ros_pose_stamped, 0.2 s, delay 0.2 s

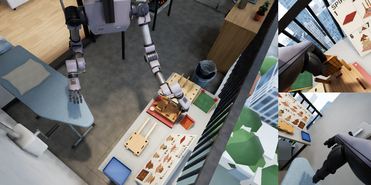R 418 -301 260, 39 -10 -91, 92 9 39, 96, tips 15 -12 123, 26 105 124, 5 106 125, -16 106 122, -40 102 103. L 641 416 156, 3 5 -100, -80 -59 -5, 0, tips 15 -38 123, 21 -54 125, 5 -53 125, -12 -42 56, -28 -40 51. Base. Camera 1121 -120 1381, -49 18 -85, 25 97 6
right_pose: {position: {x: 0.4182, y: -0.3012, z: 0.2601}, orientation: {x: 0.667, y: 0.715, z: 0.099, w: 0.182}}
right_gripper: {position: 0.0960}
right_thumb: {thumb_x: 0.0150, thumb_y: -0.0121, thumb_z: 0.1231}
right_index: {index_x: 0.0259, index_y: 0.1055, index_z: 0.1244}
right_middle: {middle_x: 0.0050, middle_y: 0.1064, middle_z: 0.1253}
right_ring: {ring_x: -0.0161, ring_y: 0.1062, ring_z: 0.1217}
right_little: {little_x: -0.0397, little_y: 0.1021, little_z: 0.1032}
left_pose: {position: {x: 0.6414, y: 0.4158, z: 0.1559}, orientation: {x: -0.892, y: 0.450, z: -0.003, w: 0.027}}
left_gripper: {position: 0.0000}
left_thumb: {thumb_x: 0.0151, thumb_y: -0.0383, thumb_z: 0.1232}
left_index: {index_x: 0.0210, index_y: -0.0538, index_z: 0.1248}
left_middle: {middle_x: 0.0050, middle_y: -0.0528, middle_z: 0.1245}
left_ring: {ring_x: -0.0117, ring_y: -0.0421, ring_z: 0.0561}
left_little: {little_x: -0.0278, little_y: -0.0402, little_z: 0.0507}
base: {forward: 0.0000, left: 0.0000, turn_left: 0.000}

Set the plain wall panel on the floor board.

right_pose: {position: {x: 0.4183, y: -0.3011, z: 0.2599}, orientation: {x: 0.667, y: 0.715, z: 0.100, w: 0.182}}
right_thumb: {thumb_x: 0.0150, thumb_y: -0.0120, thumb_z: 0.1231}
right_index: {index_x: 0.0259, index_y: 0.1054, index_z: 0.1244}
right_middle: {middle_x: 0.0050, middle_y: 0.1063, middle_z: 0.1253}
right_ring: {ring_x: -0.0161, ring_y: 0.1062, ring_z: 0.1218}
right_little: {little_x: -0.0397, little_y: 0.1020, little_z: 0.1032}
left_pose: {position: {x: 0.6416, y: 0.4167, z: 0.1479}, orientation: {x: -0.893, y: 0.450, z: -0.004, w: 0.023}}
left_thumb: {thumb_x: 0.0190, thumb_y: -0.0651, thumb_z: 0.1105}
left_index: {index_x: 0.0200, index_y: -0.0390, index_z: 0.1179}
left_middle: {middle_x: 0.0050, middle_y: -0.0402, middle_z: 0.1170}
left_ring: {ring_x: -0.0116, ring_y: -0.0422, ring_z: 0.0560}
left_little: {little_x: -0.0273, little_y: -0.0394, little_z: 0.0512}
base: {forward: 0.0000, left: -0.0001, turn_left: 0.000}
